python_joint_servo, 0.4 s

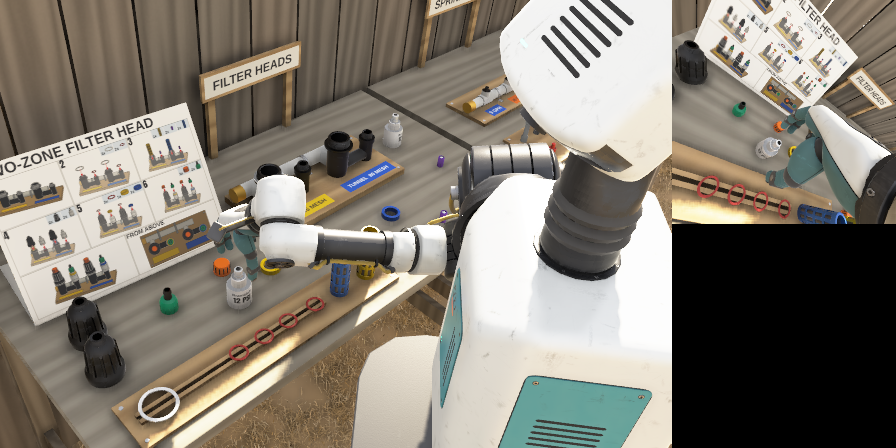R joints -11 37 117 4 -82 61, 375 -434 155, 0 -1 -100, 70 -71 1, 72, tips 15 3 124, 23 91 125, 6 90 125, -10 41 66, -21 39 59. Torso joints 460. Base. Camera 161 417 987, 4 -76 -65, -99 -11 6
arm.servo_j([-0.200, 0.647, 2.045, 0.071, -1.430, 1.061])
arm.gripper.move(0.072)
arm.move_thumb(0.015, 0.003, 0.124)
arm.move_index(0.023, 0.091, 0.125)
arm.move_middle(0.006, 0.090, 0.125)
arm.move_ring(-0.010, 0.041, 0.066)
arm.move_little(-0.021, 0.039, 0.059)
torso.move(0.460)
base.move(0.000, 0.000, 0.000)

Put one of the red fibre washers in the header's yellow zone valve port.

arm.servo_j([-0.274, 0.359, 2.046, -0.178, -1.364, 0.954])
arm.move_index(0.023, 0.090, 0.125)
arm.move_ring(-0.010, 0.040, 0.065)
